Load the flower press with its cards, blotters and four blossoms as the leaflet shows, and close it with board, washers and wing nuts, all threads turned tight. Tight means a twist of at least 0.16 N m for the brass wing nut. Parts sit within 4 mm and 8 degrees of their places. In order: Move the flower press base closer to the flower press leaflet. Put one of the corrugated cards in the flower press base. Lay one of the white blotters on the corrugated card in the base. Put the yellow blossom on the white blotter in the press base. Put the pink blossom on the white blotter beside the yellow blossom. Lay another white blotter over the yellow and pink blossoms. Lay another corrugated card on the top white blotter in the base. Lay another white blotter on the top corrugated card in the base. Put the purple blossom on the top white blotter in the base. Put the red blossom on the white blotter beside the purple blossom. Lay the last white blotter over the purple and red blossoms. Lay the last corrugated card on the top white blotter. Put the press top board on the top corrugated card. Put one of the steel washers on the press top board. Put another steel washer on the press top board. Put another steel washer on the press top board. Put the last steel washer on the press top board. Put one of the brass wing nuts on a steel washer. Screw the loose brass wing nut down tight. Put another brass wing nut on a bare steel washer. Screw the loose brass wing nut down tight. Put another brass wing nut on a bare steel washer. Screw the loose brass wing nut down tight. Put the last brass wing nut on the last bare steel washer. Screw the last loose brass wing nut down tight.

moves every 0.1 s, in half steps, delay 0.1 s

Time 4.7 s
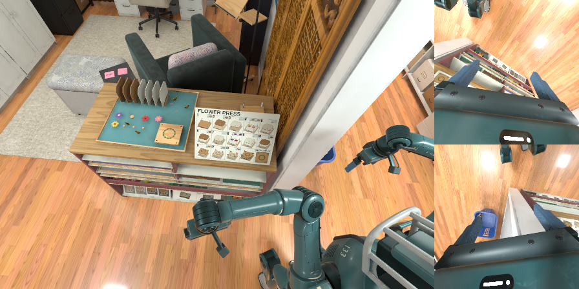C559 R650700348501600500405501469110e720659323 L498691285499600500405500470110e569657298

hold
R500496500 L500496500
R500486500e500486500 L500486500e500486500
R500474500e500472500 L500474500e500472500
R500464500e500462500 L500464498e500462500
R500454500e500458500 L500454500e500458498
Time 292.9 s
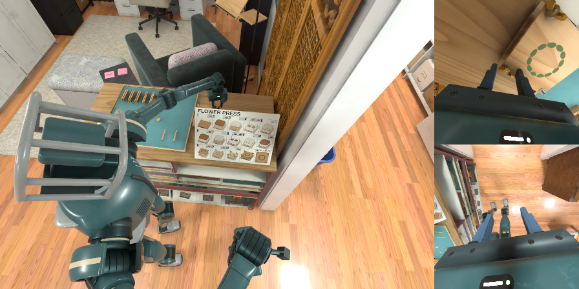C559 R523680267500600500514500401058e479635206 L506758478500600500408500460040e444698436

L500500500500416500500
L500500500500450500493
hold
L500500500500498500493
hold
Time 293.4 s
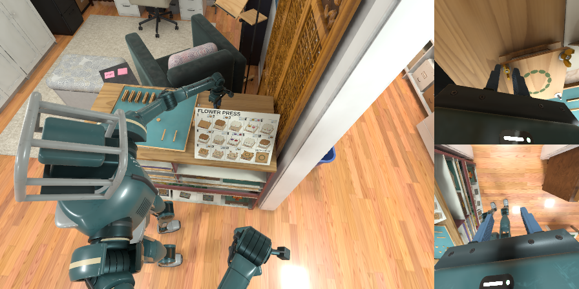C559 R523680267500600500514500401058e479635206 L506758478500600500439500421022e444699436

L500500500500502500495
hold
hold
L500500500500536500500
L500500500500574498500
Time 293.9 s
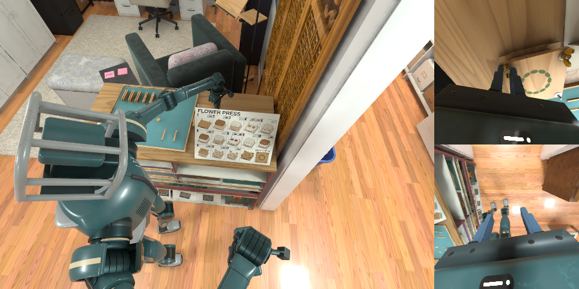C559 R523680267500600500514500401058e479635206 L506758478500600500436500423014e444699436

L500500500500594498500e493490507
L500500500500604500500
L500500500500606500500
L500500500500608500500
L500500500502608500500
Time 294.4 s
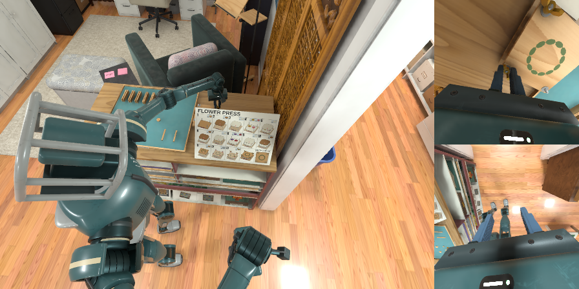C559 R523680267500600500514500401058e479635206 L506758478500600499400501507014e443697437

L500500500502610500500
L500500500500608500500
L500500500500608500500
L500500500500610500500
L500500500500608500500
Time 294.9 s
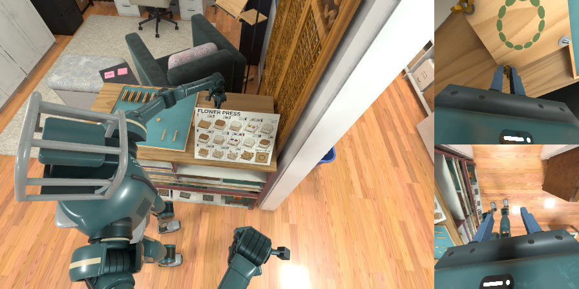C559 R523680267500600500514500401058e479635206 L507758478501600500456500590014e443696437

L500500500500608500500
L498500500502608500500e498490509
L498500500502608500500
L498498500500592500525
L500500500500516500500
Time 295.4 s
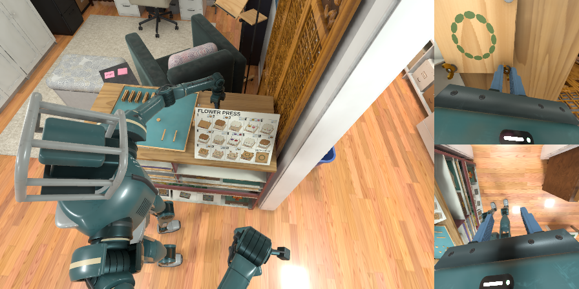C559 R523680267500600500514500401058e479636206 L506758478500600500554500584014e442694438

L500500500500434500500
L500500500500398500500
L500500500500390500500
L500500500498392500500
L500500500498392500500
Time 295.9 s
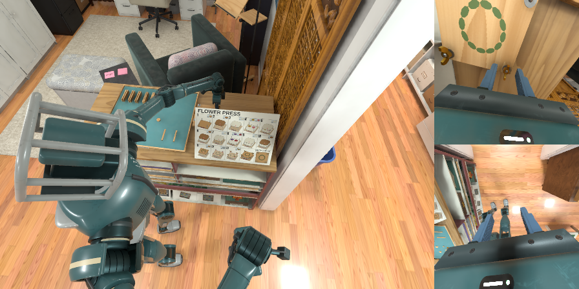C559 R523680267500600500514500401058e479636206 L506758478501600500489500599039e443696438

L500500500500392502500
L500500500500390500500
L500500500500392500500e498500500
L500500500500390500500
L500500500500390500500
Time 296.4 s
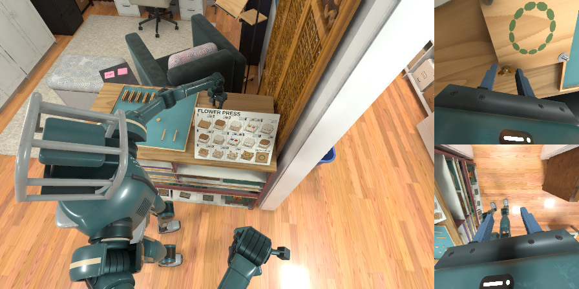C559 R523680267500600500514500401058e479636206 L506758478500600500409500541039e443697437

L500500498498392500500
L500500500498392500500
L500500500500394500493
L500500500500402500500
L500500500500424500500
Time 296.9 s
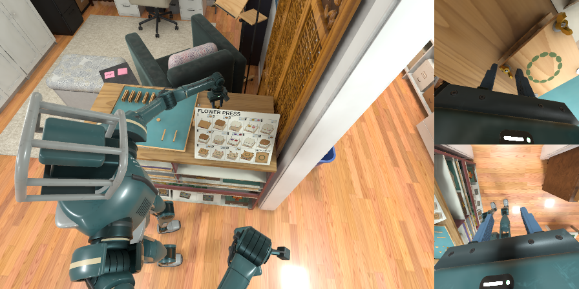C559 R523680267500600500514500401058e479636206 L506758478500600500418500443033e443699436

L500502500500488500493
L500500500500552500500e499490504
L500500500500586500493
L500500500502596500500
L502500500500598500493
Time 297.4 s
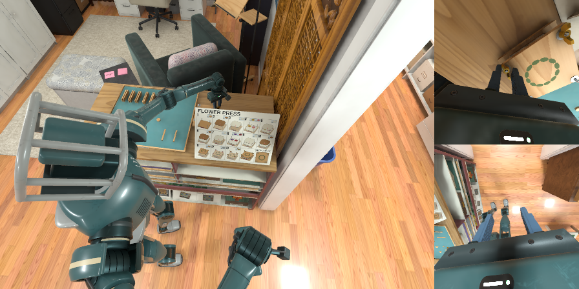C559 R523680267500600500514500401058e479635206 L506758478500600500407500464019e443698437

L500500500500596500500
L500500500500598500500
L500500500500598500500
L500500500500596500500
L500500500500596500500
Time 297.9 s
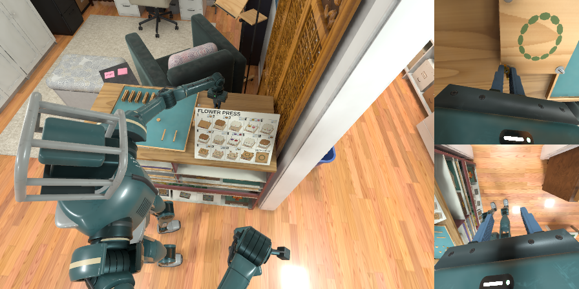C559 R523680267500600500514500401058e479635206 L506758478500600500416500554012e443697437

L500500500500598500503
L500500500500598500500
L500500500500596500500
L500500500500598500497
L500500500500598500500e495490505
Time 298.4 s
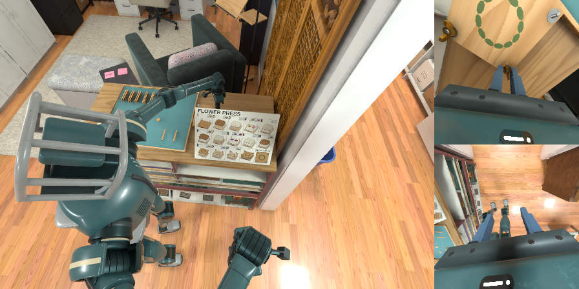C559 R523680267500600500514500401058e479635206 L507758478500600500493500600016e443696437

L500500500500592498500
L500498500500576498500
L498498500502560500500
L498498500502544500496
L498498500500530500508
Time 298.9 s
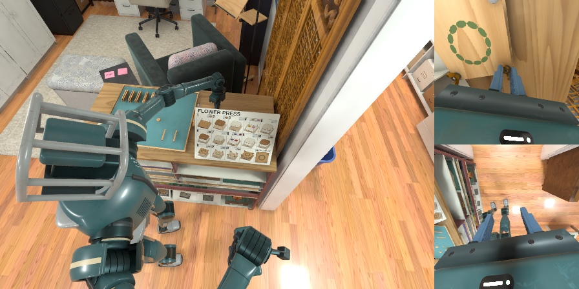C559 R523680267500600500514500401058e479636206 L507758477501600500561500579015e442695439

L500500502500516500500
L500500502
hold
L500500500500502500500
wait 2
L500498500500508500500
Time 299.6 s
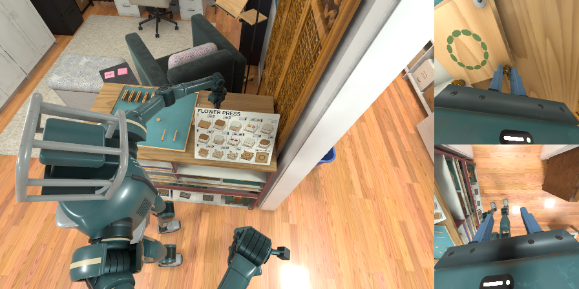C559 R523680267500600500514500401058e479636206 L506758477500600500568500573016e443695438

L500500500500514500500
hold
L498500502
hold
hold
L498500502500492500510
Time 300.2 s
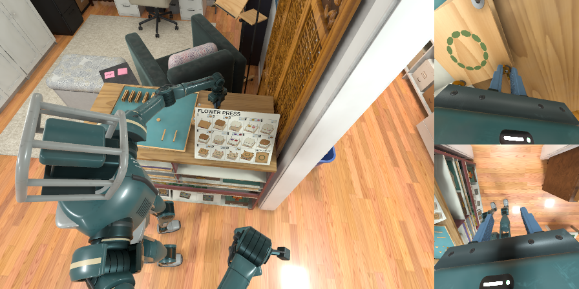C559 R523680267500600500514500401058e479636206 L507758477500600499572500569017e443694438

L498498502500480500517
L500494500500476500500
L502486498500476500500
L500464500
L494442499500496500500
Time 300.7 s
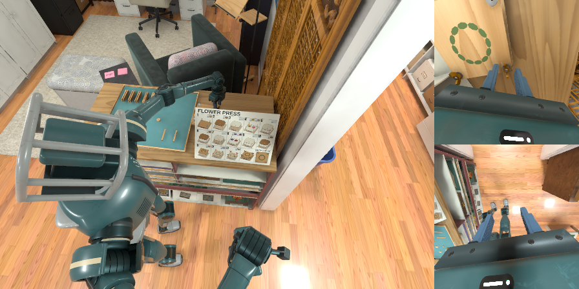C559 R523680267500600500514500401058e479636206 L506754478501600499558500581034e442693439

L471434487500496500500
L444440474500494500496
L423456468500494500500
L413472461500494500494
L410484456
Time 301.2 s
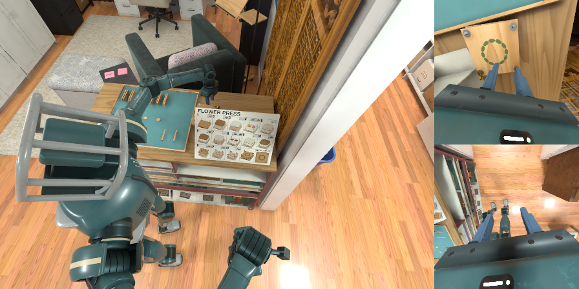C559 R523680267500600500514500401058e479636206 L491740471501600501554499584034e419683447

L408490454498496502500
L406496455
L406500455496496501500e431382480
L406502455
L406506457498496500496
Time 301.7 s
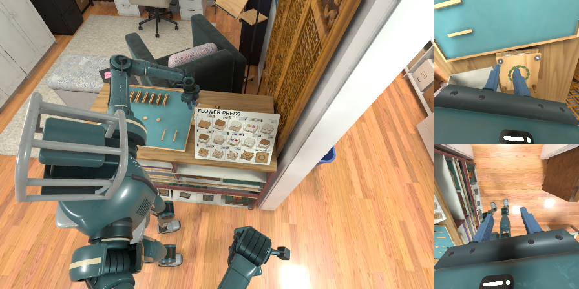C559 R523680267500600500514500401058e479635206 L465739459501600501551499586028e398652444

L404512457498494500500
L407514459
L409518458498496500500
L409522458
L411530460500496500500
